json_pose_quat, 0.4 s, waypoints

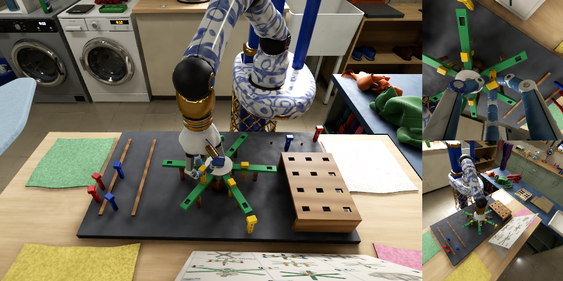R 574 -248 148, -2 3 -100, -3 -100 -3, 16, tips 0 -16 147, 14 8 146, -14 8 147. Base. Camera 965 -214 614, -73 -2 -69, -2 100 -1
{"arm": {"position": [0.574, -0.248, 0.148], "rotation": [0.013, -1.000, 0.017, 0.009], "gripper": 0.016, "thumb": [0.000, -0.016, 0.147], "index": [0.014, 0.008, 0.146], "middle": [-0.014, 0.008, 0.147]}, "base": [0.000, 0.000, 0.000]}

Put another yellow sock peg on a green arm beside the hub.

{"arm": {"position": [0.573, -0.247, 0.105], "rotation": [0.016, -1.000, 0.018, 0.008], "gripper": 0.002, "thumb": [0.000, -0.010, 0.145], "index": [0.009, 0.005, 0.143], "middle": [-0.007, 0.003, 0.143]}}
